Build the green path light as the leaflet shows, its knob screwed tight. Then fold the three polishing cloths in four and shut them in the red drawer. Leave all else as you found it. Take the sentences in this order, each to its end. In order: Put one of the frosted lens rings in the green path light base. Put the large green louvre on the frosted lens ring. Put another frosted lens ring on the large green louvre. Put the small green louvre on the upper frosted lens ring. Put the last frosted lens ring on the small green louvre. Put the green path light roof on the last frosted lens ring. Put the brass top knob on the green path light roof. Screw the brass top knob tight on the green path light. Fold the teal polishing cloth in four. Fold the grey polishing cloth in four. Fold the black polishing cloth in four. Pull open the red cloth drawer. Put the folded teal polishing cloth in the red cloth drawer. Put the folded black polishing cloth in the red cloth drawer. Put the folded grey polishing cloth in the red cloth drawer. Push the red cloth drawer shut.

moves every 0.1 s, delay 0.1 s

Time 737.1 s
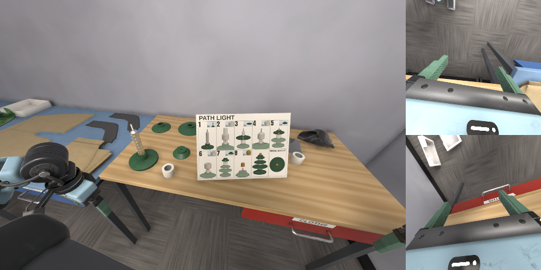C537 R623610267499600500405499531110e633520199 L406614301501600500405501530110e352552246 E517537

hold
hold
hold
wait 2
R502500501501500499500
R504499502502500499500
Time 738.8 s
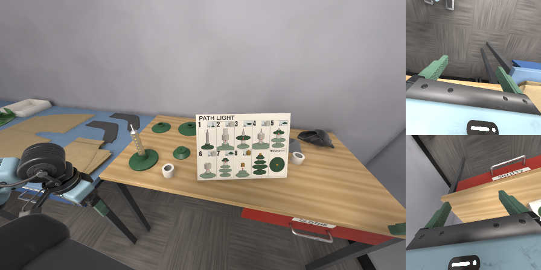C537 R641603276517594529405507531110e633520189 L406614301500600499405500530110e352552247 E517537

R525482514515498491500e499503485
R524480515516497491500e500505484
R522477515516496491500e500506484
R520476514516495491500e500507485
R518476514516494490500e500509486
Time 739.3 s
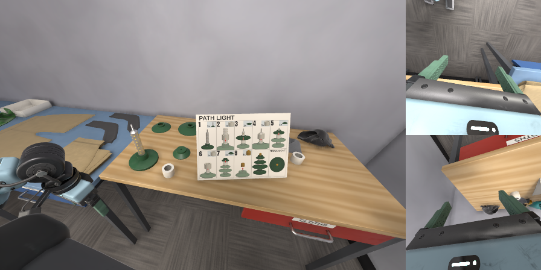C537 R653592284529578555405514529110e633522181 L406614301500600499405500530110e352552247 E517537

R515473514516493490500e500510487
R511474513516492490500e500511486
R507473513516491490500
R502474513516489490500
R498475512514487488500
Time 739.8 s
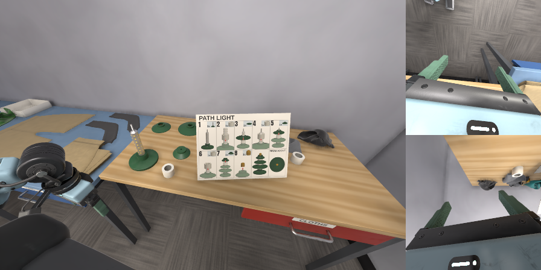C537 R660578292531552580405525520110e633528174 L406614301500600499405500530110e352552247 E517537

R495480511511485483500
R494487510507484477500
R493493510503484472500
R492496509501485469500
R490498509501485469500
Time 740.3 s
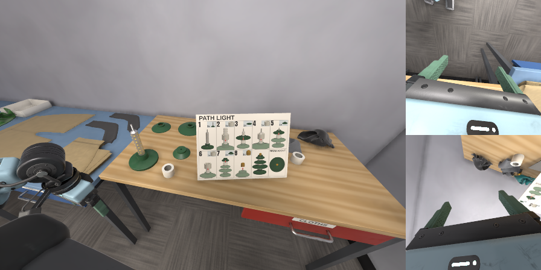C537 R656570298520529594420560499110e633536172 L406614301500600499405500530110e352552247 E517537

R487500509501484469500
R485502509500484468500
R483504510500484468500
R482506509500484469500
R481509509499485469500
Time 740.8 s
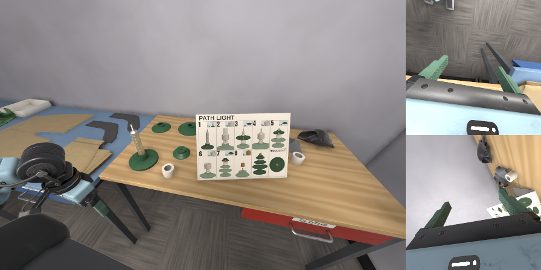C537 R648571303505520598471594482110e635544174 L406614301500600499405500530110e352552247 E517537

R481510508499485469500
R481512508499485470500
R482513508499486470500
R483514507499486470500
R484514507498486471500e503507510
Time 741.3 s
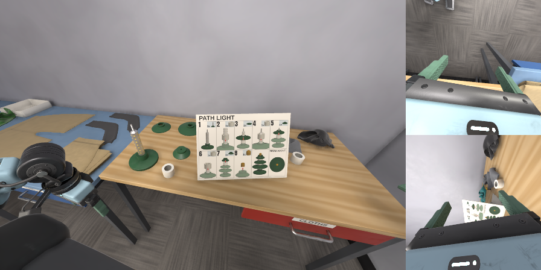C537 R638577307490523597533592481110e636550179 L406614301500600499405500530110e352552247 E517537

R486515506498487472500
R486514506499486470500
R488516506499487473500
R491515505498489475500
R492513505498490477500
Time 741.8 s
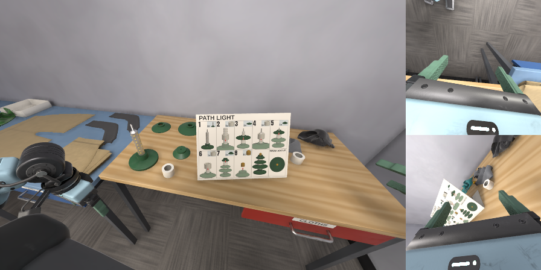C537 R631585310481533592578562493110e636554184 L406614301500600499405500530110e352552246 E517537

R494512504499490478500e501501509
R495512504499491479500
R497509504499492481500
R497510504498493483500
R499508503499493485500
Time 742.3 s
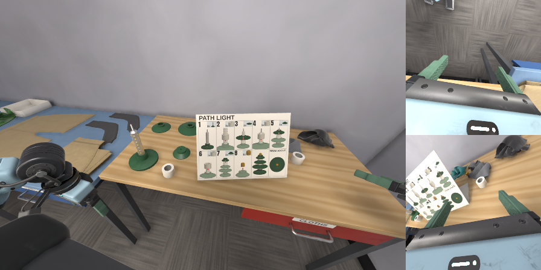C537 R628591313481543588596527508110e637555188 L406614301500600499405500530110e352552246 E517537

R499507503499494487500
R500506503499495488500
R500505502499496490500
R500503502500497492500
R500502502500498495500
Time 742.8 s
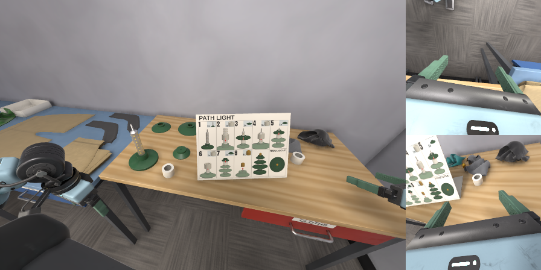C537 R628594314483549585598504517110e637556191 L406614301500600499405500530110e352552246 E517537

R500501501500499497500
hold
hold
hold
B508500500
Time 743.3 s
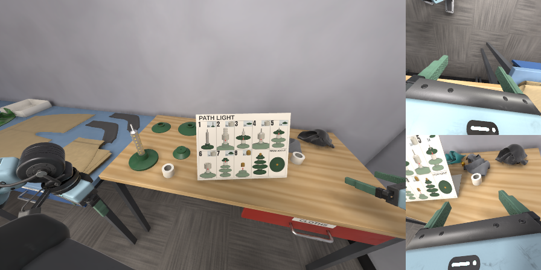C537 R628595315484550585598500519110e637556191 L406614301500600499405500530110e352552246 E517537

R500501500 B522500500
R501503503499500500500 B537500500
B549500500
B553500500
R500500501 B550500500
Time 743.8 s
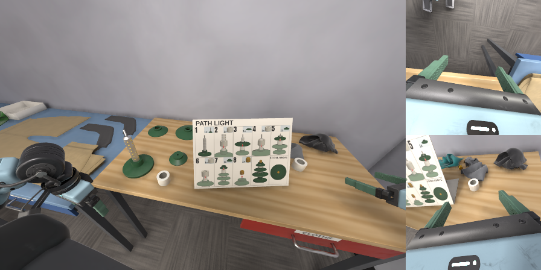C537 R628595314484550585598500519110e638556194 L406614301500600500405500530110e352552249 E517537

B541500500
B527500500
B511500500
hold
hold
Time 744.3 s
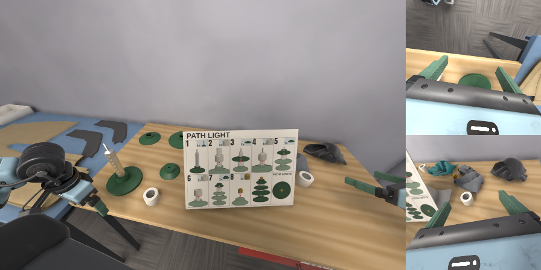C537 R627595314484550585598500519110e636556190 L406614300500600499405500530110e351552245 E517537

hold
hold
hold
hold
hold
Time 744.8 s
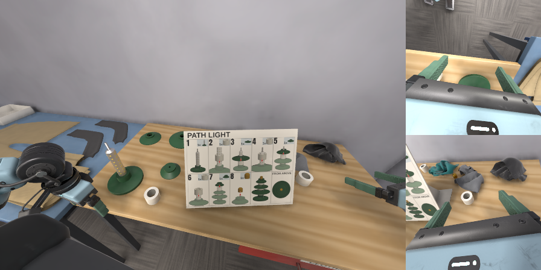C537 R628595314484550585598500519110e637556191 L406614300500600499405500530110e351552246 E517537

E491500
E467497
E435494
E410491
E404491
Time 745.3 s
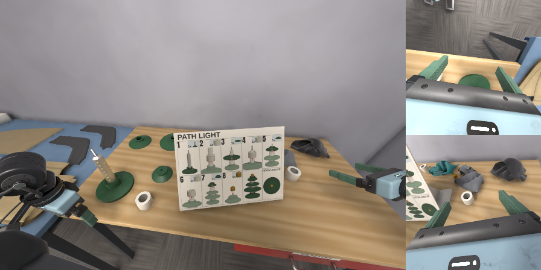C536 R611595335470550581594500534110e640557214 L395614284500600499401500514110e350553222 E508536

E420492
E450495
hold
hold
hold
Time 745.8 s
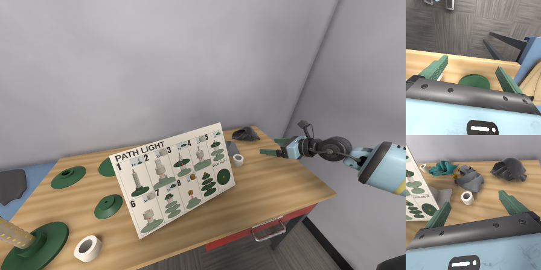C534 R569596366445550567577500563110e636557262 L381615247500600500402500481110e359553174 E489534

hold
hold
hold
R495508503500495500495
R491516505500490500490
R489520507500488500500
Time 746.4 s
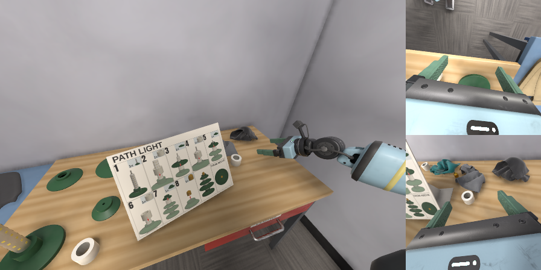C534 R566599367440550562572500569100e634560265 L381615247500600500402500481110e359553173 E488534

R490519507500489500495
R489518506500489500500
R489518506500488499495
R490519506500488499500
R491517506501489500500
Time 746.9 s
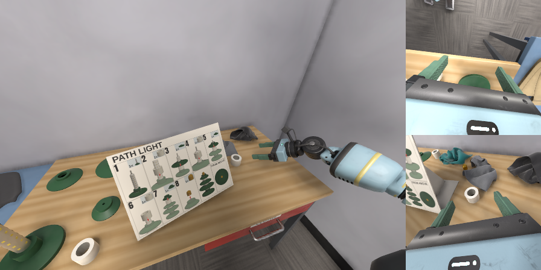C534 R561610371428550547555500583090e627570273 L381615247500600500402500481110e359553173 E488534

R494511503
R498503501500498500500
hold
hold
R494507502
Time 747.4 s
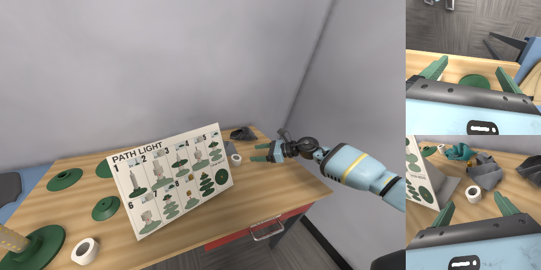C534 R559612371425550543550500587090e624573275 L381615247500600500402500481110e359553173 E488534

R488514505500500500497
R485517506
R486516506
R487516505
R486516505
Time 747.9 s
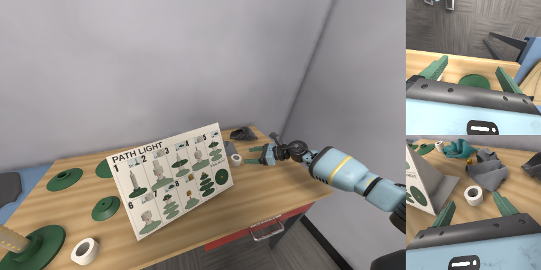C534 R552620374425550543550500587087e618578279 L381615247500600500402500481110e359553173 E488534

R486516506
R486515506
R488512506500500500497
R490509505
R491508505
